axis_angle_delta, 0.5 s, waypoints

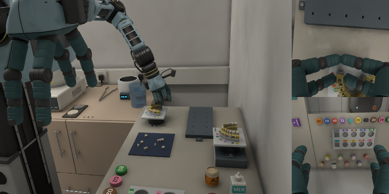R 341 -359 375, 0 0 -100, 0 100 0, 112, tips 19 -66 131, 19 66 131, -19 66 131, -19 -66 131. L 368 331 66, 38 2 -93, 7 -100 1, 0, tips 19 7 109, 19 -7 108, -19 -14 109, -19 13 109. Base. Camera 541 -655 489, -24 90 -36, 97 23 -8

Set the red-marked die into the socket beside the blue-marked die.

right position: 0.0 0.0 0.0; thumb: 0.0 0.0 0.0; index: 0.0 0.0 0.0; middle: 0.0 0.0 0.0; ring: 0.0 0.0 0.0
left position: -0.3 0.0 -0.7; rotation: 0.98 0.20 0.00 4.1; thumb: 0.0 -0.1 -0.1; index: 0.0 0.1 -0.1; middle: 0.0 0.3 -0.1; ring: 0.0 -0.2 -0.1
base: 0.0 0.0 0.0
